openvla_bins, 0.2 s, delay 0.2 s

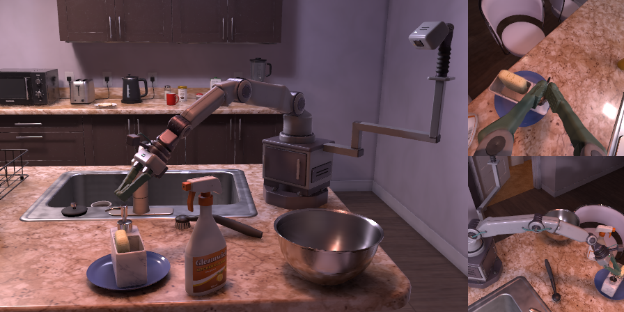R -272 93 1156, -62 76 -19, -51 -21 83, 0. Camera 574, 1 -97 -25

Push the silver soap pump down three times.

128 130 129 128 128 128 0
